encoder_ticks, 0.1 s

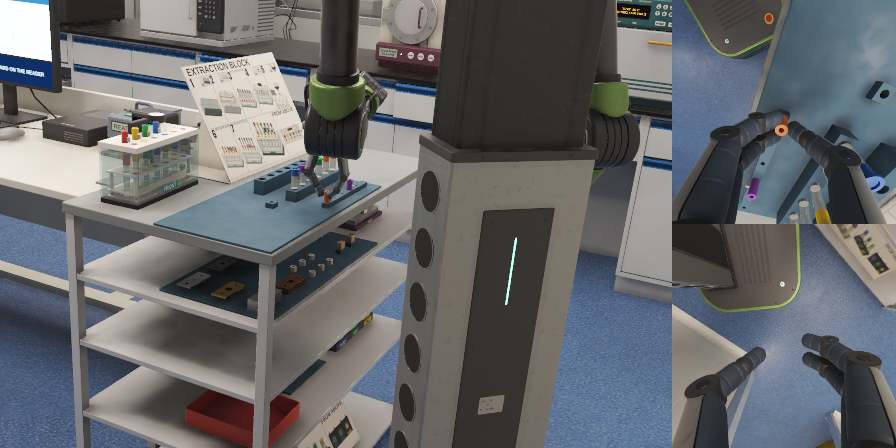R joints 1 -26 85 -1 -99 -1, 151 -223 713, 0 0 -100, 100 0 0, 39, tips 0 -29 145, 12 28 147, -12 28 147. L joints -29 2 95 -40 -96 -94, 460 93 906, 0 0 -100, 47 88 0, 4, tips 0 11 146, 12 -10 147, -12 -10 147. Torso joints 758. Base. Camera -1176 649 1435, 89 -32 -33, -31 -95 7
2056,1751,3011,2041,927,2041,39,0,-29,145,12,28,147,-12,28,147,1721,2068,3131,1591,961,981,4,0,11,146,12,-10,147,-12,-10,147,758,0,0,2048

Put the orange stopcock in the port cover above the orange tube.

2056,1751,3011,2041,927,2041,40,0,-29,146,12,28,147,-12,28,147,1724,2069,3172,1588,931,951,0,0,10,145,12,-9,146,-12,-9,146,758,0,0,2048
